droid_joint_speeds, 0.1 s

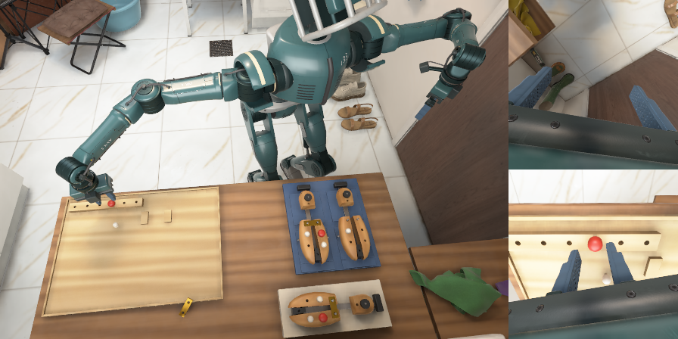R joints 92 109 -98 52 -87 85 130, 111 -791 830, 0 0 -100, 12 99 0, 36. L joints 109 79 -85 127 -72 107 -107, 318 322 981, -1 0 -100, -39 92 0, 110. Torso joints 294. Base. Camera 653 -509 1756, -41 21 -89, 43 90 2

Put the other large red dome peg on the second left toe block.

[0.03, 0.00, -0.17, 0.02, 0.08, -0.12, 0.01, 0.67, 0.00, 0.00, 0.00, 0.00, 0.00, 0.00, 0.00, 0.00, -0.001, 0.000, 0.000, 0.00]
